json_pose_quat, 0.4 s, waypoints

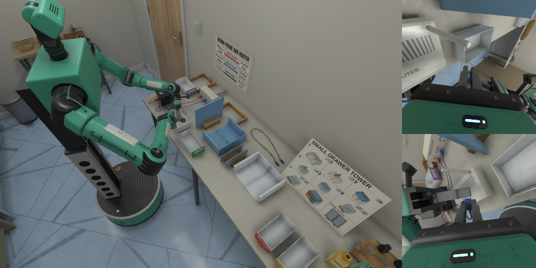R 511 5 145, 29 62 -72, -1 -76 -65, 13. L 542 14 139, -1 -76 -65, 7 -65 75, 7. Base. Camera 470 -987 1190, 13 62 -77, 97 -23 -2
{"right": {"position": [0.511, 0.005, 0.145], "rotation": [0.345, -0.927, 0.058, -0.137], "gripper": 0.013}, "left": {"position": [0.542, 0.014, 0.139], "rotation": [0.415, 0.909, 0.031, -0.019], "gripper": 0.007}, "base": [0.000, 0.000, 0.000]}

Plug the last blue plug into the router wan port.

{"right": {"position": [0.511, 0.006, 0.145], "rotation": [0.345, -0.927, 0.057, -0.138], "gripper": 0.000}, "left": {"rotation": [0.415, 0.909, 0.032, -0.020], "gripper": 0.030}}
